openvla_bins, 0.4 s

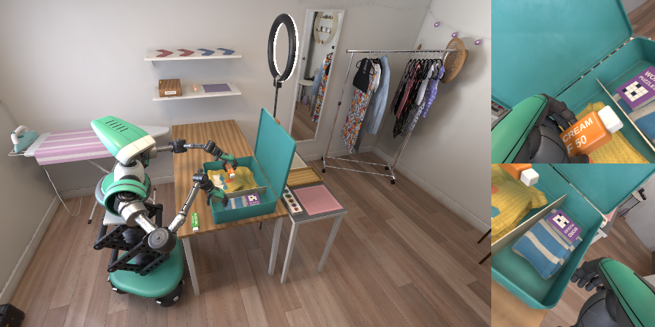R -168 224 1293, -18 83 52, 92 -4 38, 69, tips 15 5 124, 21 89 125, 4 88 125, -12 89 122, -28 91 109. L -101 38 1529, 8 80 59, -96 22 -17, 40, tips 15 -17 124, 21 -71 125, 4 -72 125, -12 -71 121, -27 -88 110. Base. Camera 1895, 2 -82 -58

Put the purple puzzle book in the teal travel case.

101 135 125 126 125 132 184 128 128 128 128 128 128 128 128 128 128 128 128 128 128 128 145 161 101 128 128 130 66 128 128 128 128 128 128 128 128 128 128 128 128 128 128 128 128 128 128
